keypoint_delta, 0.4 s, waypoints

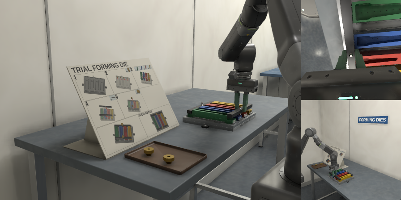R 365 295 1225, 0 100 0, -80 0 60, 20. Base. Camera 358, 0 21 98, 100 0 0

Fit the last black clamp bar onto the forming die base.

R500509499484500513516500489 B500500500
